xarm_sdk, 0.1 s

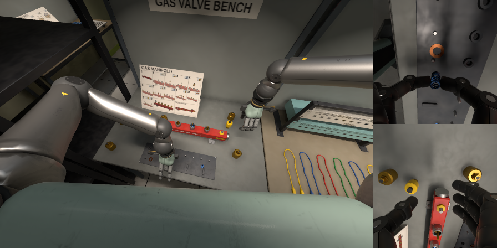R 517 -291 178, -1 1 -100, -100 -2 1, 55, tips 0 -37 144, 23 35 146, 0 36 147, -23 36 147. L 327 102 42, 0 -1 -100, 99 -17 0, 11, tips 0 16 128, 23 -94 136, 0 -12 130, -23 -92 138. Base. Head 2 57. Camera 126 2 747, 54 2 -84, 4 -100 0
right.set_servo_cartesian([517.1, -291.0, 178.2, 179.6, 0.5, -89.1])
right.set_gripper_position(373)
right.move_thumb(0.0, -36.7, 144.3)
right.move_index(23.0, 35.3, 146.4)
right.move_middle(0.0, 36.3, 146.8)
right.move_ring(-23.0, 36.3, 146.7)
left.set_servo_cartesian([326.8, 101.7, 42.2, 179.8, 0.3, 80.1])
left.set_gripper_position(72)
left.move_thumb(0.0, 15.9, 128.4)
left.move_index(23.0, -93.7, 136.2)
left.move_middle(0.0, -12.4, 130.1)
left.move_ring(-23.0, -91.7, 137.9)
base.move(0.0, 0.0, 0.0)
head.move(2.5, 57.0)

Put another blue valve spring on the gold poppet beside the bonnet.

right.set_servo_cartesian([517.2, -291.2, 178.1, 179.6, 0.5, -89.1])
right.set_gripper_position(374)
right.move_thumb(0.0, -37.6, 144.3)
right.move_index(23.0, 35.3, 146.0)
right.move_middle(0.0, 36.7, 146.9)
right.move_ring(-23.0, 36.2, 146.7)
left.set_servo_cartesian([354.1, 99.2, 81.1, 179.9, 0.3, 80.1])
left.set_gripper_position(0)
left.move_thumb(0.0, 14.6, 127.4)
left.move_index(23.0, -87.5, 140.3)
left.move_middle(0.0, -9.1, 128.7)
left.move_ring(-23.0, -90.0, 139.2)
base.move(0.0, 0.1, 0.0)
